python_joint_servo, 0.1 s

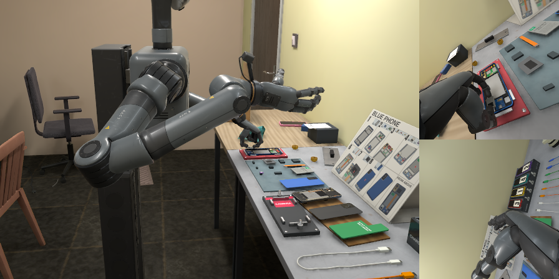R joints -36 50 43 143 -98 32 -71, 432 -251 432, 61 77 17, 76 -51 -42, 96, tips 17 -13 122, 29 106 123, 6 107 125, -18 107 121. L joints -30 64 -10 131 17 -56 60, 398 369 33, -6 -2 -100, -96 -26 6, 9, tips 17 -28 108, 25 -62 109, 6 -45 65, -13 -42 58. Torso joints 727. Base. Camera 160 -1278 610, 3 95 -31, 100 -3 1
right.servo_j([-0.626, 0.871, 0.754, 2.495, -1.713, 0.552, -1.248])
right.gripper.move(0.096)
right.move_thumb(0.017, -0.013, 0.122)
right.move_index(0.029, 0.106, 0.123)
right.move_middle(0.006, 0.107, 0.125)
right.move_ring(-0.018, 0.107, 0.121)
left.servo_j([-0.531, 1.114, -0.174, 2.285, 0.301, -0.976, 1.040])
left.gripper.move(0.009)
left.move_thumb(0.017, -0.028, 0.108)
left.move_index(0.025, -0.062, 0.109)
left.move_middle(0.006, -0.045, 0.065)
left.move_ring(-0.013, -0.042, 0.058)
torso.move(0.727)
base.move(0.000, 0.000, 0.000)

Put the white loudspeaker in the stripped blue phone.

right.servo_j([-0.626, 0.872, 0.754, 2.494, -1.714, 0.552, -1.247])
left.servo_j([-0.548, 1.111, -0.157, 2.265, 0.307, -0.966, 1.038])
left.gripper.move(0.000)
left.move_thumb(0.018, -0.031, 0.106)
left.move_index(0.025, -0.059, 0.108)
left.move_ring(-0.013, -0.041, 0.059)
